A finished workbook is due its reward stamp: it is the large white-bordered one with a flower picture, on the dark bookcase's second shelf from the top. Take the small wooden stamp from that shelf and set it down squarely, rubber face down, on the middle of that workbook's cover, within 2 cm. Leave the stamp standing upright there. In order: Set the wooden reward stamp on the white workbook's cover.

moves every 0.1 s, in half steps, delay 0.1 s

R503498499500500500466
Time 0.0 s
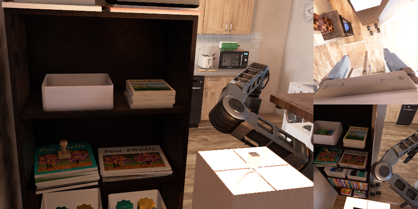C518 R598621565485599495480502598094e563584494

R503498514509496495500
R505500536523490490500
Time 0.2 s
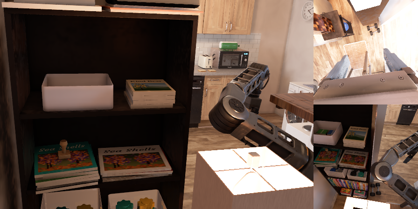C518 R598622565485599496479501598094e563584494

R504500560537482483500
R505498578549476475500
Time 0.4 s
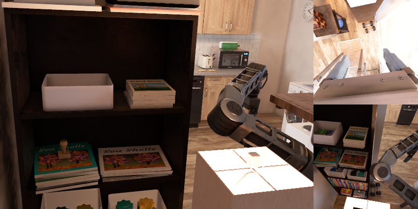C518 R598622570490599506474492596088e562587493

R506492591558472470500e474562483
R509482599564468465500
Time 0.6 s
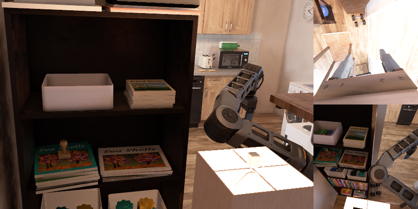C518 R598622579499597524464477590070e559592492

R514470599565466462500
R514460594565464457500
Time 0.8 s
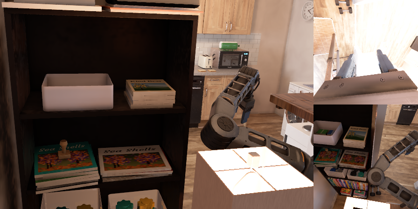C518 R599620590507588546449463578060e557599491

R510448582562464454500
R505438567560464453500
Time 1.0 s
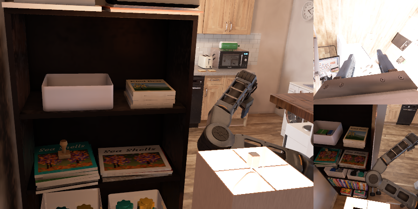C518 R601614602513570571429457556060e553611491

R497428549557464450500
R492420531556464447500
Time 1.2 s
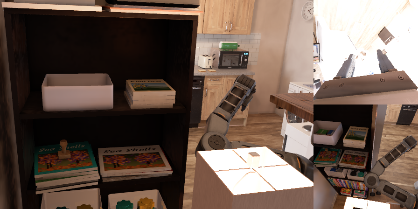C518 R600609606513556582419459541060e553615490

R483412510553466444500
R476408490552466441500
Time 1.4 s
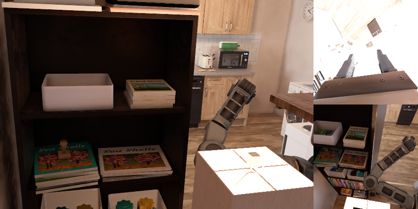C518 R599601609511536593407470523060e552622490

R467404469548466440500
R462402454545468436500
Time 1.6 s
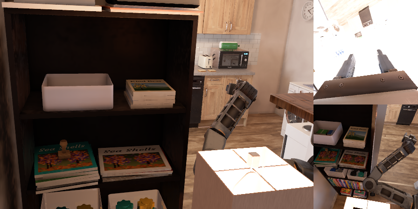C518 R595588606503512599400494503060e552634490

R458400440543468436500
R455402425543468436500
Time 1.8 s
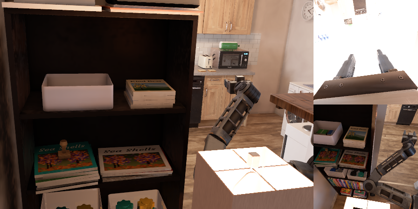C518 R591581602495500600401513495060e552638491

R454408410542470433500
R453412399542474433500e501510513
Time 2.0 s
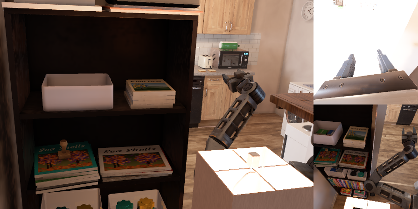C518 R586570593482488598408537488060e552642493

R447418386544476434500e501494503
R445426374546476435500
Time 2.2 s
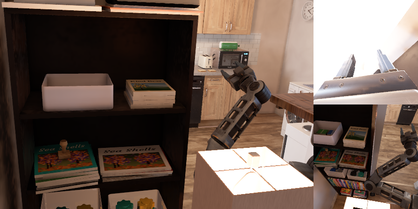C518 R580561582469479593422561488060e553643495

R441438364548478435500
R437452358549482438500
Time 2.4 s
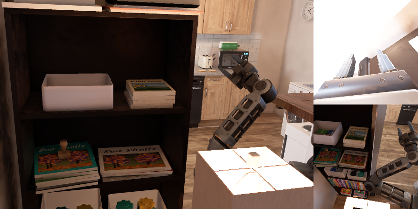C518 R574554568455473585440580494060e552642495

R431474355549484442500e501514472
R427494356550484447500
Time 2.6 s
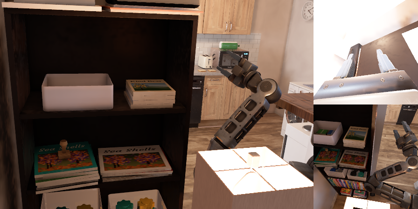C518 R566550553444470577460591507060e552642494

R419516364548482451500
R413540374545482453500
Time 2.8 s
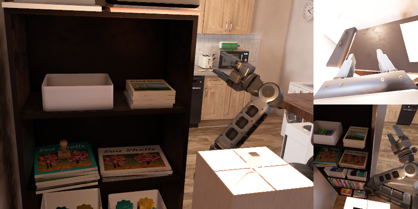C518 R558550537434468568477595522060e553645490

R404560390541482456500
R395574403536482459500e525592480
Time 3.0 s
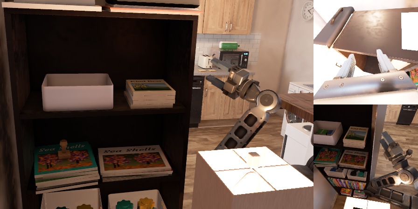C518 R545558522422471556494591540060e555656487

R388584424531482461500e529592486
R384588440528484464500e534588496
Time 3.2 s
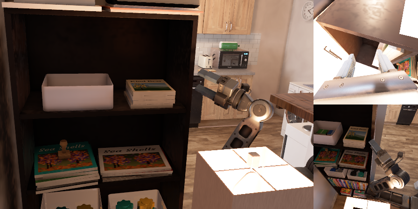C518 R536564515417475549502588548060e556661486

R380592455524490467500
R381592464522494468500
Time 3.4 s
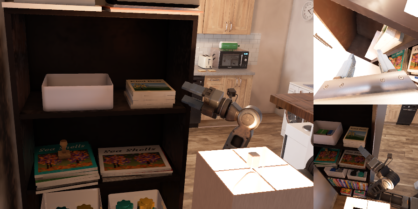C518 R523574509412482543511581557060e560671485

R381594473522496468500
R381594480523500470500
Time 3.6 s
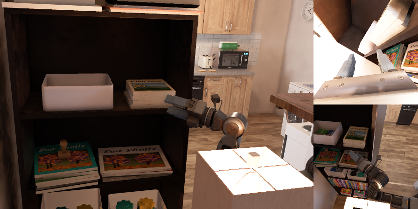C518 R510585505409489540519574564060e564679486

R379592485524502473500e524540505
R377586495526506474500
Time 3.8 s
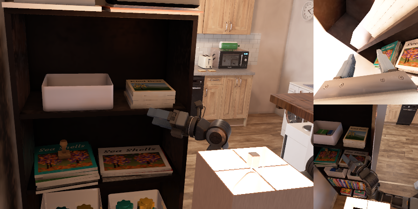C518 R496595503408496540527566570060e567684488

R373580504526508474500
R370572516528510475500
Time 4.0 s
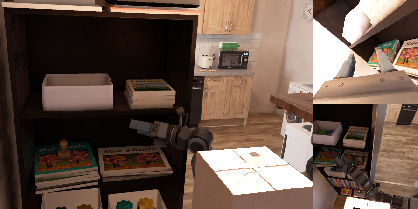C518 R482605503409501542535556575060e568687488

R368568526529512475500
R369564535529514475500
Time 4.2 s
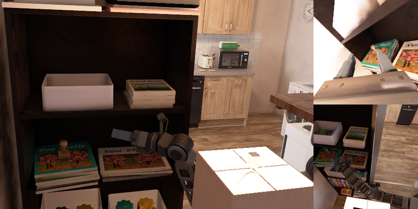C518 R468613505411505546543544579060e568686490

R373558541529514475500
R378550545529512475500
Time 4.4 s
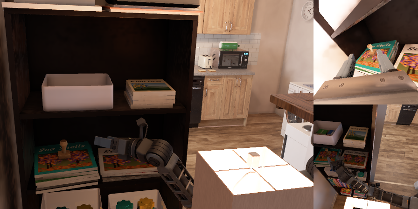C518 R453621508414508551551531580060e565682492

R392542549527510476500
R411534548522508479500
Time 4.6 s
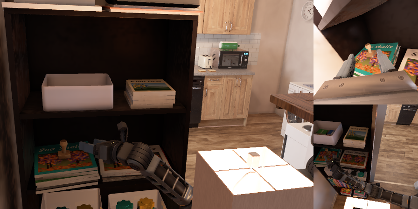C518 R440627513418511556557517581060e562674493

R436524541518506483500
R458514535513504488500
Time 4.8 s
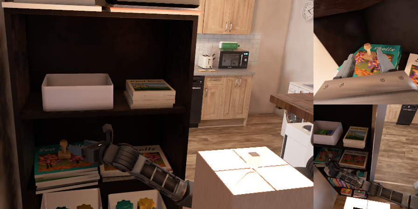C518 R430632519421513559560504580060e557663495

R479504524507502494500
R495496511
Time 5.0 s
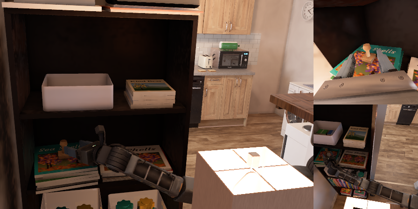C518 R427633521421513561561500579060e556659495

R501494503500500500500
hold
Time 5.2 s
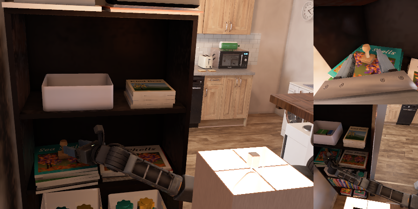C518 R427633522421513561561500579060e556659495

hold
R497498507500498500500
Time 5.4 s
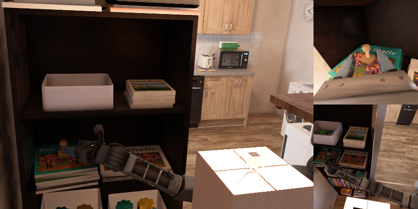C518 R427633522422513561561500579060e556659495

R484500517500496500500
R473502530499494502500
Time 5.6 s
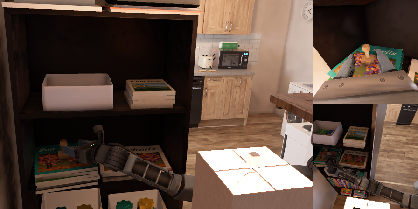C518 R425634523421513560560499580060e556658495

R466502536501492503500
R464504535502492501500
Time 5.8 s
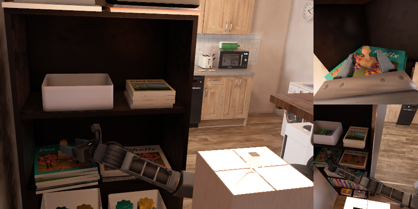C518 R422634526420513558558500581060e555655497

R465500527500492500500
R473498519500494500500
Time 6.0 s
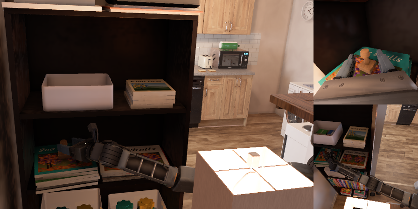C518 R417635530418512556556500583060e554650498

R484496513500496500500
R493496506
